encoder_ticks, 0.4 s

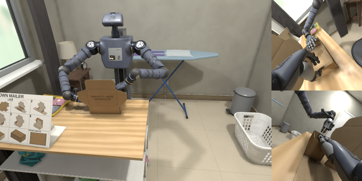R joints 53 42 -74 75 142 -61 -90, 497 -100 12, -14 54 -83, 2 84 54, 27, tips 47 106 74, 26 143 97, 4 153 102, -17 145 98, -40 122 85. L joints 52 41 -48 100 91 -76 -42, 497 113 106, 1 -7 -100, -5 100 -7, 21, tips 16 -29 124, 23 -65 125, 6 -65 124, -10 -42 61, -21 -39 55. Torso joints 621. Base. Camera 1597 385 745, -87 -13 -47, -12 99 -3
2648,2529,1209,2898,3667,1355,1020,27,47,106,74,26,143,97,4,153,102,-17,145,98,-40,122,85,2634,2512,1497,3186,3078,1183,1575,21,16,-29,124,23,-65,125,6,-65,124,-10,-42,61,-21,-39,55,621,0,0,2048

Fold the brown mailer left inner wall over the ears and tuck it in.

2639,2522,1208,2889,3663,1357,1007,30,51,103,77,26,143,97,4,153,102,-18,145,98,-41,122,85,2644,2489,1485,3178,3063,1181,1592,25,15,-27,125,23,-67,125,7,-67,125,-10,-40,65,-21,-39,58,621,0,0,2048
